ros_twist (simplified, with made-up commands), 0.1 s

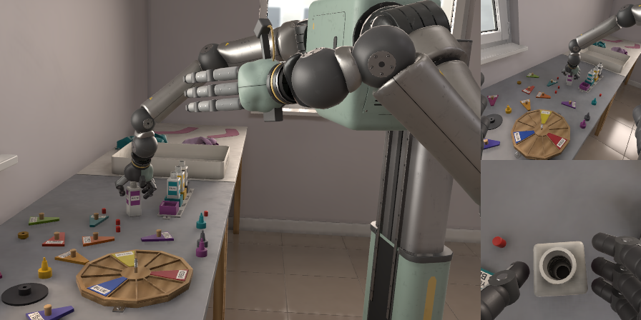R 558 -593 86, 15 -58 -80, -97 -26 0, 55, tips 0 -38 145, 23 36 147, 0 35 146, -23 35 146. L 379 225 507, 33 -93 -16, -94 -34 4, 126, tips 0 76 145, 23 -74 147, 0 -74 147, -23 -74 147. Base. Camera 526 1053 585, -19 -95 -23, -98 19 4

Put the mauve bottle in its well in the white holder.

right_twist: {linear: {x: -0.002, y: -0.004, z: -0.003}, angular: {x: 0.00, y: 0.00, z: 0.00}}
right_gripper: {position: 0.055}
right_thumb: {thumb_x: 0.000, thumb_y: 0.000, thumb_z: 0.000}
right_index: {index_x: 0.000, index_y: 0.000, index_z: 0.000}
right_middle: {middle_x: 0.000, middle_y: 0.000, middle_z: 0.000}
right_ring: {ring_x: 0.000, ring_y: 0.000, ring_z: 0.000}
left_twist: {linear: {x: -0.003, y: 0.001, z: 0.001}, angular: {x: 0.00, y: 0.00, z: 0.00}}
left_gripper: {position: 0.126}
left_thumb: {thumb_x: 0.000, thumb_y: 0.000, thumb_z: 0.000}
left_index: {index_x: 0.000, index_y: 0.000, index_z: 0.000}
left_middle: {middle_x: 0.000, middle_y: 0.000, middle_z: 0.000}
left_ring: {ring_x: 0.000, ring_y: 0.000, ring_z: 0.000}
cmd_vel: {linear: {x: 0.000, y: 0.000}, angular: {z: 0.00}}
